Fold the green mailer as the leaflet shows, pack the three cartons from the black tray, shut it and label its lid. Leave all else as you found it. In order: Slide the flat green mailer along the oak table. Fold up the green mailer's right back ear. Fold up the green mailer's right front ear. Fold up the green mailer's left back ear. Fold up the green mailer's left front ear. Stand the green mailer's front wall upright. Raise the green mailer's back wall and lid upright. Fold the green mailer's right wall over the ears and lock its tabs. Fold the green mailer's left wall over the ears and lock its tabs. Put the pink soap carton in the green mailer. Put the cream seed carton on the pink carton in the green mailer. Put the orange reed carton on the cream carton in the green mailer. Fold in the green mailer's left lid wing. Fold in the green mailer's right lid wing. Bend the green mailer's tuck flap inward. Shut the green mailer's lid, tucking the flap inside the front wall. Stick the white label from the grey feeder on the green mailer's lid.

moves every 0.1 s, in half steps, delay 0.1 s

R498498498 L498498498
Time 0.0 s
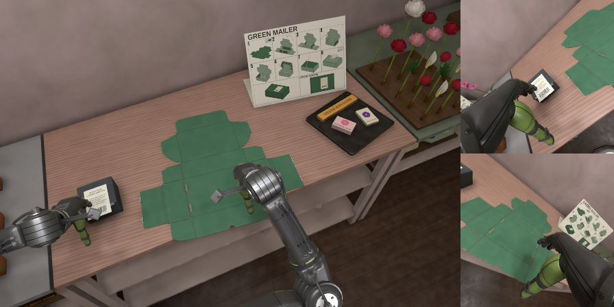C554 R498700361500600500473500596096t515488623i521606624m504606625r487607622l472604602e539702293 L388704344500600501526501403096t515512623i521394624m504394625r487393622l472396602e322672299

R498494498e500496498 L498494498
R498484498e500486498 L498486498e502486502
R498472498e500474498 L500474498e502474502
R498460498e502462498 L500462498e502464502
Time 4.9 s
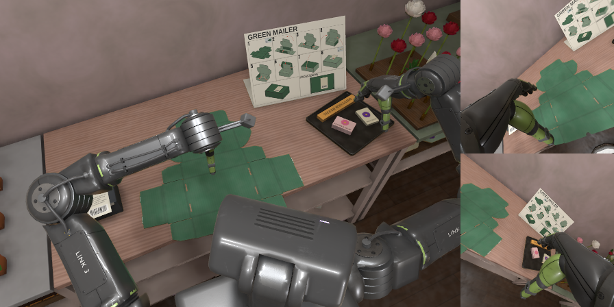C554 R589660397500600500467500594096t515488623i521606624m504606625r487607622l472604602e637662332 L481664373500600501532501405096t515512623i521394624m504394625r487393622l472396602e420632324

B500456504
B500460504
B500465503
B500470503
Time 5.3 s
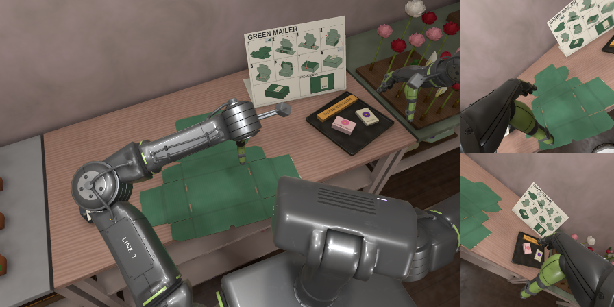C554 R607660405499600500465500594096t515488623i521606624m504606625r487607622l472604602e653662340 L499664379500600501534501406096t515512623i521394624m504394625r487393622l472396602e436632328

B500475502
B501480502
B501486501
B500491501
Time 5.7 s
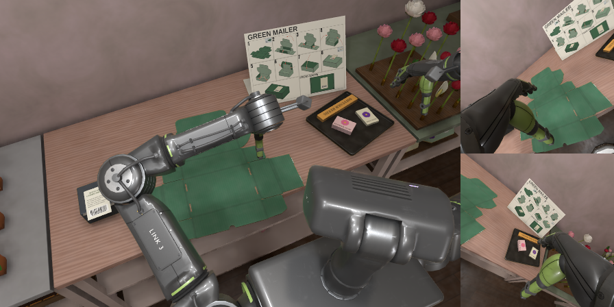C554 R615660409499600500465500594096t515488623i521606624m504606625r487607622l472604602e661662344 L507664382500600501534501406096t515512623i521394624m504394625r487393622l472396602e444632331

hold
hold
hold
hold
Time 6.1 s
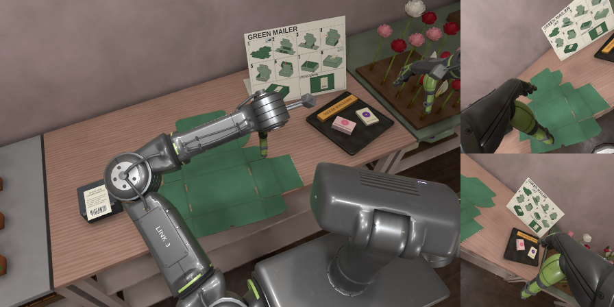C554 R615660409500600500465500594096t515488623i521606624m504606625r487607622l472604602e662662344 L507664382500600501534501406096t515512623i521394624m504394625r487393622l472396602e445632331

hold
hold
hold
hold
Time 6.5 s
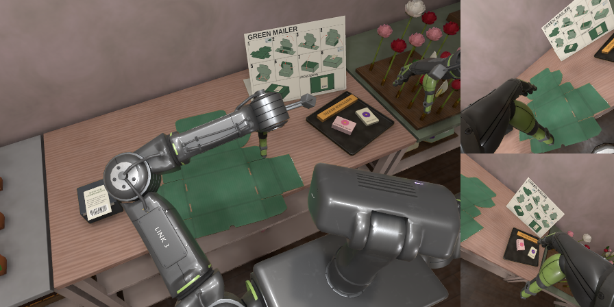C554 R615660409500600500465500594096t515488623i521606624m504606625r487607622l472604602e662661344 L508664382500600501534501406096t515512623i521394624m504394625r487393622l472396602e445632332

hold
hold
hold
L500498500500502500500
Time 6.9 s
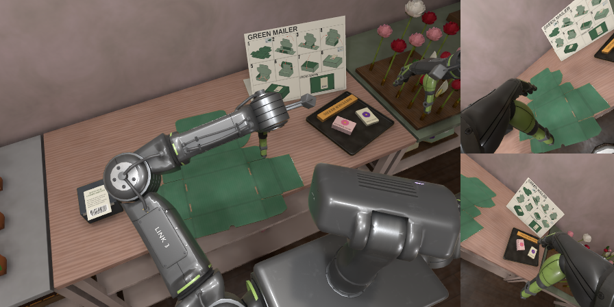C554 R615660409500600500465500594096t515488623i521606624m504606625r487607622l472604602e662661344 L507664382500600501534501406096t515512623i521394624m504394625r487393622l472396602e445632331

L498498504500504498500e498514506
L497498508500508496500e495524508
L493498515502512494500e491534509
L488498523501514490500e489546511
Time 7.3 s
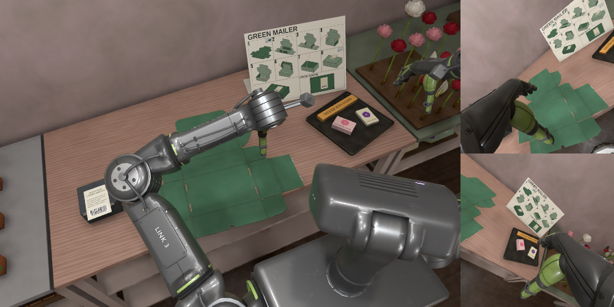C554 R615660409500600500465500594096t515488623i521606624m504606625r487607622l472604602e662661344 L507664384502600500530500405096t515512623i521394624m504394625r487393622l472396602e444637333

L482500527501516490500e485560511
L472504534503516490500e483570509
L461510539503516490500e482576505
L447516540505514490500e482586501
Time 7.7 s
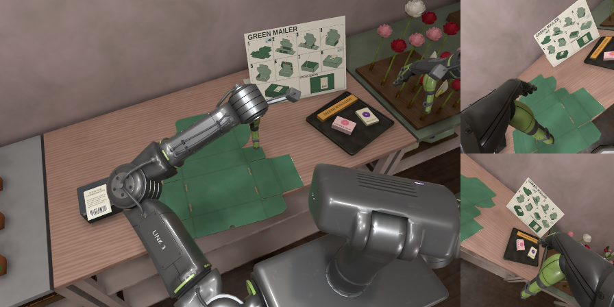C554 R615660409500600500465500594096t515488623i521606624m504606625r487607622l472604602e662662344 L503665392509600501518499402096t515512623i521394624m504394625r487393622l472396602e440651334

L431526543505512490500e480596495
L413538543505510492500e483598487
L398552538504506496500e487600481
L386566530e488598473
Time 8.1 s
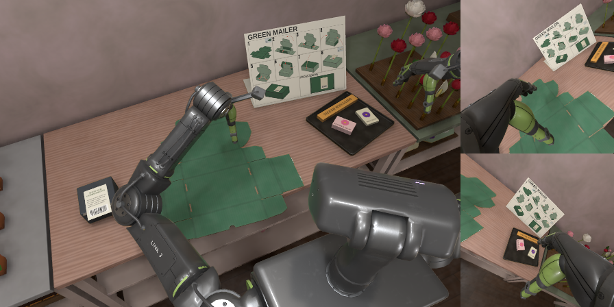C554 R615660409500600500465500594096t515488623i521606624m504606625r487607622l472604602e662661343 L487672402516599503509501400096t515512623i521394624m504394625r487393622l472396602e436672332

L377582521500500502500e490594467
L370594508498498504500e493592460
L369602494494496506500e497586456
L374608479493496509500e499576454
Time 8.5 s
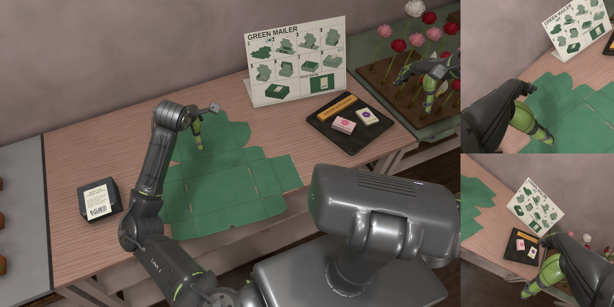C554 R615660409500600500465500594096t515488623i521606624m504606625r487607622l472604602e662661344 L456694406514599501511499401096t515512623i521394624m504394625r487393622l472396602e434693323

L383606468491496511500e498566452
L391602458489496511500e501558454
L406592453487496511500e503548458
L420582452487496511500e503540462
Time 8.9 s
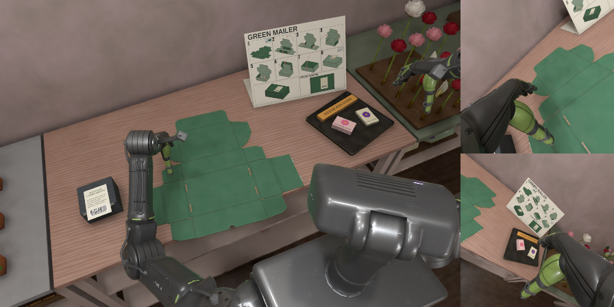C554 R615660409500600500465500594096t515488623i521606624m504606625r487607622l472604602e662661343 L432717398507599493514492401096t515512623i521394624m504394625r487393622l472396602e434706313

L437564457491498509500e502530468
L453548465492500507500e502522476
L470530476494500504500e501512486
L487514487
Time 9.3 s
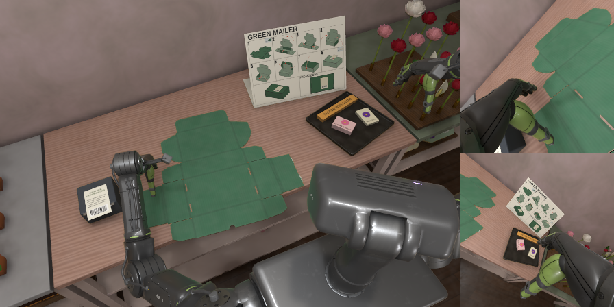C554 R615660409500600500465500594096t515488623i521606624m504606625r487607622l472604602e662661343 L421728391503599487515487402096t515512623i521394624m504394625r487393622l472396602e434711307

hold
hold
hold
hold
L498496496
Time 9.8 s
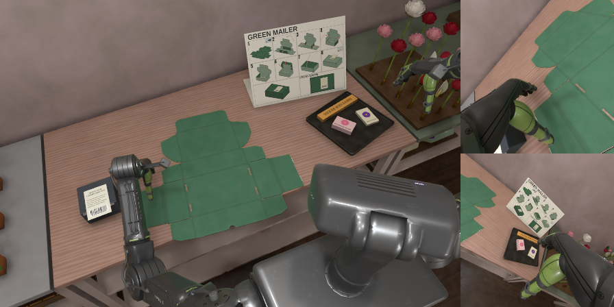C554 R615660409500600500465500594096t515488623i521606624m504606625r487607622l472604602e662661344 L420729390502599486516486402096t515512623i521394624m504394625r487393622l472396602e434711307

hold
L500496496
hold
hold
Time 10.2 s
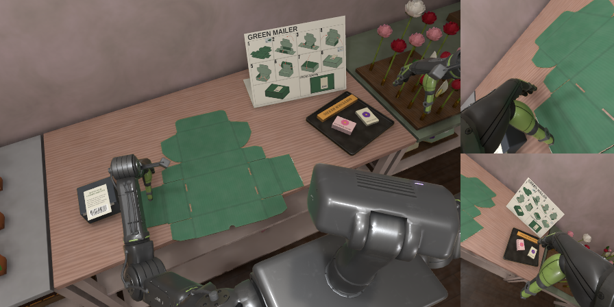C554 R615660409500600500465500594096t515488623i521606624m504606625r487607622l472604602e662661344 L420728390502599486516486402096t515512623i521394624m504394625r487393622l472396602e434711306

hold
R498500498
R494506502500500498500
R485516511500498496500
R474530522498498494500
R462546529498498494500
